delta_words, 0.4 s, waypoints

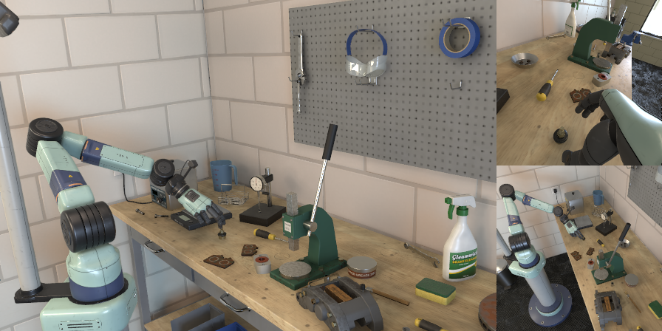R -156 596 1510, 35 91 24, 68 -7 -73, 63, tips 15 8 124, 24 86 125, 6 86 125, -10 41 66, -21 39 60. Camera 668, -2 26 97, 100 7 0

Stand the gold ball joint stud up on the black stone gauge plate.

R right 8 down 20 away 4 tipaway 0 close 11t500505500i500494500m500494500r500500500l500500500
